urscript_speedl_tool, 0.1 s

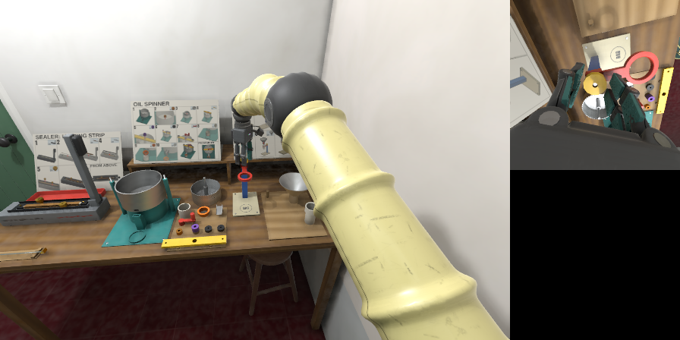R -49 450 828, 0 100 0, -40 0 -92, 46. Camera 667, 0 52 85, 100 0 0

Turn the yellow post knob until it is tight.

speedl(in_tool([-0.005, 0.002, 0.001, 0.03, 0.04, -2.04]), a=5)
rq_move(150)
